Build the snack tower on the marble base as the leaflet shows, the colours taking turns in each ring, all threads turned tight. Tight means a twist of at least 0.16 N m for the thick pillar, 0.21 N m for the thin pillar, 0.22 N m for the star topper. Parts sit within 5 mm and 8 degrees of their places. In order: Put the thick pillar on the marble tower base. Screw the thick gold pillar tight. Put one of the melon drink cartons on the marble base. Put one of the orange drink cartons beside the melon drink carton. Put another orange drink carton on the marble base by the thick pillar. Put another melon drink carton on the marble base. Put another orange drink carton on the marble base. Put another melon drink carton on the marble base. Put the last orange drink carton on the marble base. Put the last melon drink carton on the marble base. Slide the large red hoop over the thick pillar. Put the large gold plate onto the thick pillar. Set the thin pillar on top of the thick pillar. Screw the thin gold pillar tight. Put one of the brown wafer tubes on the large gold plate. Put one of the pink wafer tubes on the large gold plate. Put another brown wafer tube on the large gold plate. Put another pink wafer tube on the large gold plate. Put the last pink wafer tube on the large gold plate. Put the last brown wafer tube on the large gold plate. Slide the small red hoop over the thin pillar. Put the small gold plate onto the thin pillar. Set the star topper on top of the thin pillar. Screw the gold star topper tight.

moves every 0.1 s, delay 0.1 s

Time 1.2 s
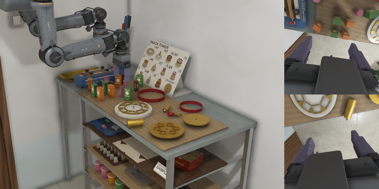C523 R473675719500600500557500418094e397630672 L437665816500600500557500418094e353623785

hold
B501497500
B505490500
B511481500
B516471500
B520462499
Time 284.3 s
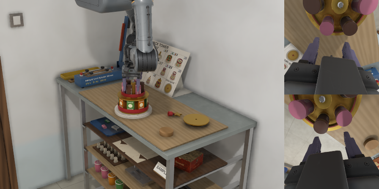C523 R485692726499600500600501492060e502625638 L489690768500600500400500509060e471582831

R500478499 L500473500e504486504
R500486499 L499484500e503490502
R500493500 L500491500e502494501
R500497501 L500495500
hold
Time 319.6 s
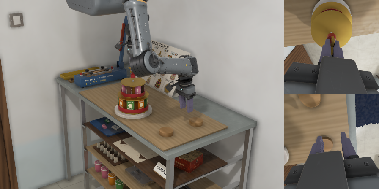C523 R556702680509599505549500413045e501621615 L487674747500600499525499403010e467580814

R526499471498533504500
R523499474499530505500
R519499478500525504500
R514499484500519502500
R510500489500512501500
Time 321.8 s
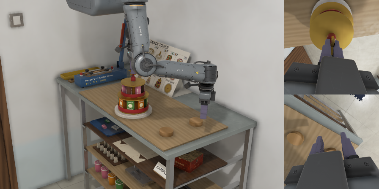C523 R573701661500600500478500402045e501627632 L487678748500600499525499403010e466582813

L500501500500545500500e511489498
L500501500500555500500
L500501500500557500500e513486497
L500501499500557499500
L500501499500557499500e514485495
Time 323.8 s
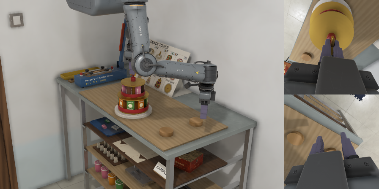C523 R573701661500600500478500402045e501627631 L487678747500600500551500586009e479568809

L499501500500557500500e498502502
L499501500500556500500e499501501
L499501500500556500500e497502503
L499501500500557500500e499500501
L499501500500555500500
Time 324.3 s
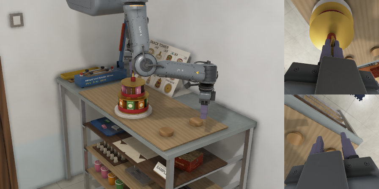C523 R573701661500600500478500402045e501627632 L487678747500600500600500495009e479568810

L500501500500542500500
L500501500500529500500
L499501500500524500500
L500501499500523500500e518480486
L500501499500521500500e534461468
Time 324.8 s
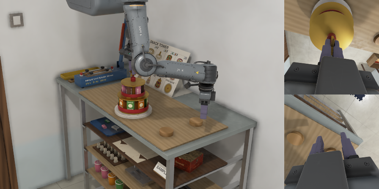C523 R573701661500600500478500402045e501627631 L487678747500600500565500424009e482564808

L499501500500513500500e528467470
hold
hold
hold
L500501500500499501540
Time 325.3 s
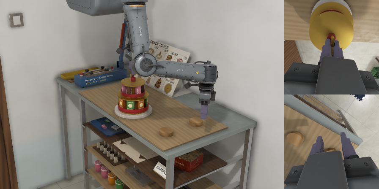C523 R573701661500600500478500402045e501627632 L487678747501600499544499410009e492552798

L500501500500499501540
L499501500500500500540
L499501500500500500540
L500501500500499500540
L501500500500499500540
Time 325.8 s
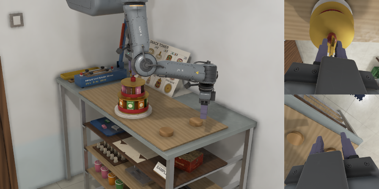C523 R572701661500600500478500402045e501627632 L487679747500600500544500410029e492553798

L500500500500500500527
L500500500
hold
hold
L500500500500496500500
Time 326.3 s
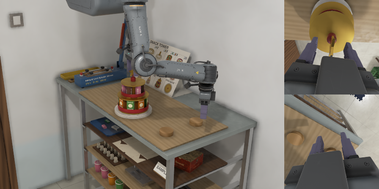C523 R573701661500600500478500402045e501627632 L487679747500600500545500410071e492553798

L500499500500477500500
L500498498500456500500e481524520
L500499498500447501500e468539531
L499500501500445501500e465541527
L500500502500445500500
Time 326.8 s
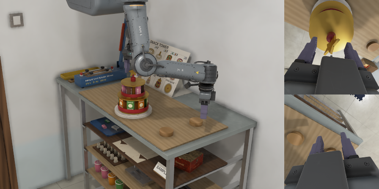C523 R573701661500600500478500402045e501627631 L487678747500600499585500448070e484562806

L500500500500446500500
L501500499500446500500
L500500500501446500500
L500500500501446500500
L500500500500446500500
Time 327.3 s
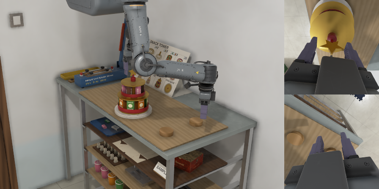C523 R572701661500600500478500402045e501627631 L487678747500600500588500548070e473574812

L500501500500446500500e490512503
L500501500500445500500e494508501
L500500499500445500500
R500500500 L500499500500446500500
L499500500500446500500
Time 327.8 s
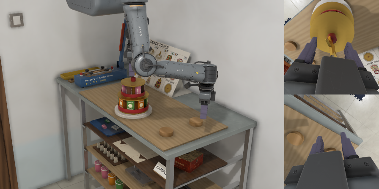C523 R573701661500600500478500402045e501628632 L487678747500600500502500600070e468581813

L500500500500445500500
L500501500500445500500e500501498
L500501500500446500500
L501499500500446500500e502499499
L499500500500445501500e503498499
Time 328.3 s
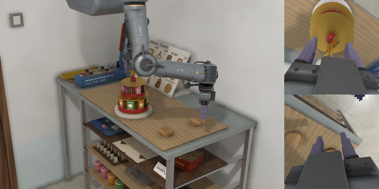C523 R573701661500600500478500402045e501627631 L487678747501600500415501552070e464585813

L501500501500445501500e501499499
L500500500500446500500e499501500
L500500500500446500500e502498500
L500500500500446500500
L500500500500445500500e501499500
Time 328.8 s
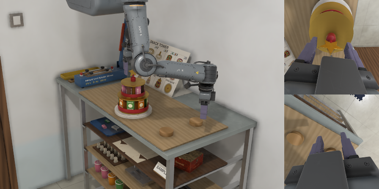C523 R572701661500600500478500402045e501627631 L487678747500600500412500452070e465584813

L499500499500445500500e502498500
L501499500500446500500e498502500
L500500500499446501500e499501500
L500501500500445500500
L500500500500449500460e494507499
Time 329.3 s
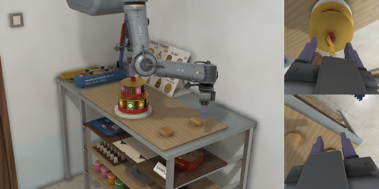C523 R572701661500600500478500402045e501627631 L487678747500600500487500401070e464585813

L499500500500469500460
L500500501500489500460
hold
L500500500500500500460
L500500500500501500460
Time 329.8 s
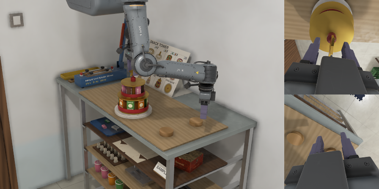C523 R572701661500600500478500402045e501627631 L487678747500600500545500411049e462587813

L500500500500501500465
L500500500500500500500
hold
hold
L500500500500504500500
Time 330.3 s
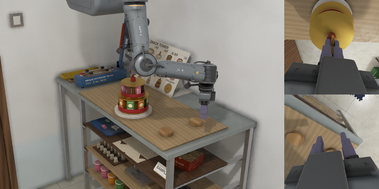C523 R572701661500600500478500402045e501627631 L487678747500600500545500411009e463587813

L500500500500523500500
L500500500500544500500
L500500500500553500500e512487500
L500500499500554500500
L500500499500554500500
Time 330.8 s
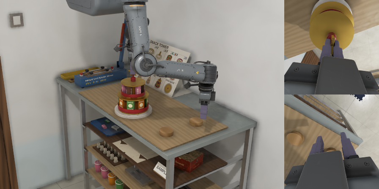C523 R572701661500600500478500402045e501627631 L487678747500600500491500400009e465583813

L500500499500555500500e512487498
L500500499500555500500
L500500499500554500500
L500500498500555499500e513485497
L500500498500555499500
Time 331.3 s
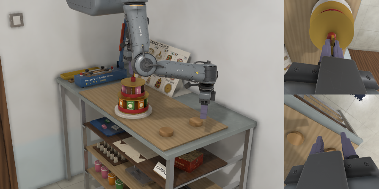C523 R573701661500600500478500402045e501627631 L487678748499600500409499458009e471577812

L500500498500555500500
L499500498500555500500e513485494
L499500498500555500500
L499500498500554500500e506494497
L498500498500554500500e502499499
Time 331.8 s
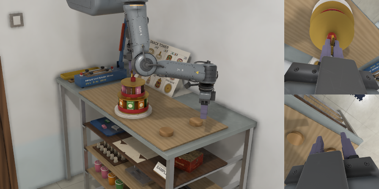C523 R573701661500600500478500402045e501627631 L487678748500600500413500549009e479568809

L498500499500555500500e499502500
L498500499500555500500e500500499
L498500499500555500500e500500500
L498500499500555500500e498503501
L498500499500555500500e499502500
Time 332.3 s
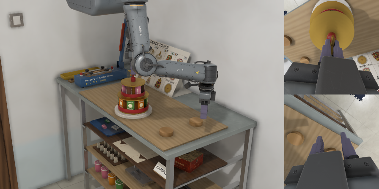C523 R573701661500600500478500402045e501627631 L488678747500600500509500600009e479568809

L498500500500555500500e500500500
L498500500500554500500e501498500
L498500500500554500500e500500500
L499500500500555500500e500499501
L499500500500555500500e497503502
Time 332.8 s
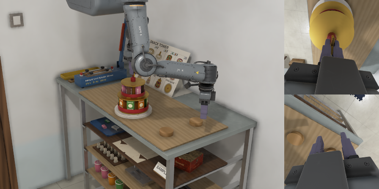C523 R573701661500600500478500402045e501627631 L487678747500600500591500542009e479568809

L499500500500554500500
L499500500500554500500
L500500500500553500500
L500500500500543500500
L500500500500532500500
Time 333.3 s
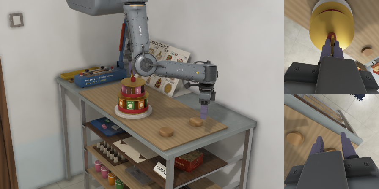C523 R573701661500600500478500402045e501627631 L487678747500600500582500443009e482564807

L500500500500527500500
L500500499499525500500e521474479
L500500500500516500500e525470474
L500500500500506500500
hold
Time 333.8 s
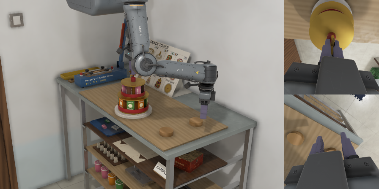C523 R573701661500600500478500402045e501627631 L487679747500600500546500411009e491554799

hold
L500500500500500500540
L500500500500500500540
L500500500500500500540
L500500500500500500540
L500500500500500500540
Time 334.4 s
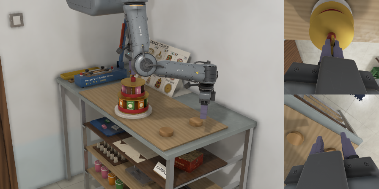C523 R572701661500600500478500402045e501627631 L487679747500600500545500411013e491554799

L500500500500500500540
L500500500500500500528
hold
hold
hold
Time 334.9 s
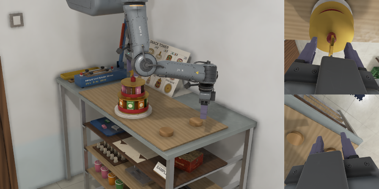C523 R572701661500600500478500402045e501627631 L487679747500600500545500411070e491554799

L500500500500498500500
L500500500500481500500
L500500499500460500500
L500500499500448500500e473533526
L500500500500445500500e468538527
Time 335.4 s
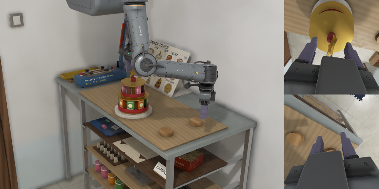C523 R572701661500600500478500402045e501627631 L487678747500600500570500428070e489556801

L499500502500446501500
L501500501500446500500
L500500500500445500500
L499500500500446500500
L500500500500446500500
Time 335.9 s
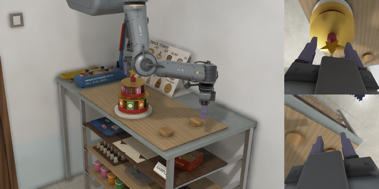C523 R572701661500600500478500402045e501627631 L487678747500600499597500525070e476571811

L500501500500446500500
L500501500500446500500
L500500500500445500500e491512501
L500500500500445501500e496506500
L500500500500446501500
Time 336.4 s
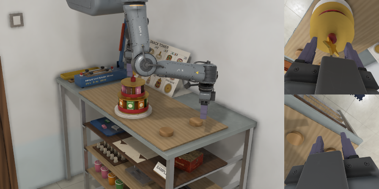C523 R572701661500600500478500402045e501627631 L487679747500600500527500596070e469579813

L501500500500446500500
L500500500500445500500
L500500500501445500500e493510499
L500500499501446500500e498505499
L500500499500446500500e500500500
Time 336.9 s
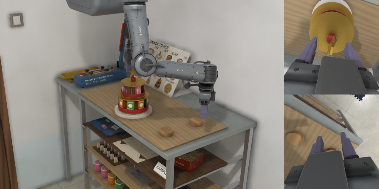C523 R572701661500600500478500402045e501627631 L487678747500600500430500571070e465584813

L500500500500446500500
L501500501500446500500e498502500
L500500500500445500500e504495501
L500500500500445500500e502498500
L500500499500445500500e502499500
